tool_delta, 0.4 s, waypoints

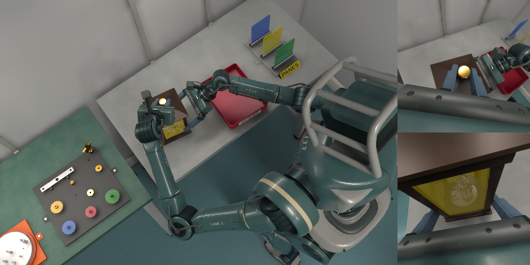R -179 1351 646, -74 56 -36, -44 0 90, 106. L -221 1201 625, 8 63 77, 99 0 -11, 27. Base. Camera 1403, -8 92 39, 100 8 0

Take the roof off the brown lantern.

R495500503500500500484 L503500497500500500473 B500500500
